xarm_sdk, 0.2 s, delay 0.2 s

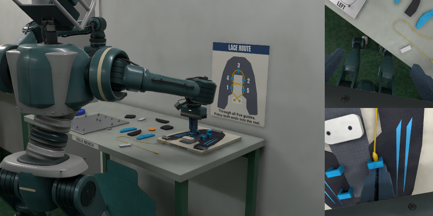R 490 -375 30, -1 0 -100, 39 92 -1, 3. L 352 5 288, 0 0 -100, 0 -100 0, 110. Base. Camera -1119 -822 544, 91 34 -23, 35 -94 0
right.set_servo_cartesian([489.8, -375.0, 30.1, -179.7, -0.2, 156.9])
right.set_gripper_position(21)
left.set_servo_cartesian([352.4, 5.3, 288.1, 180.0, 0.0, 0.0])
left.set_gripper_position(850)
base.move(0.0, 0.0, 0.0)

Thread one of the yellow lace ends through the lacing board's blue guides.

right.set_servo_cartesian([491.2, -376.4, 30.5, -179.5, 1.4, 156.9])
right.set_gripper_position(4)
left.set_servo_cartesian([352.5, 5.1, 288.1, 180.0, 0.0, 0.0])
base.move(-0.1, 0.2, 0.0)
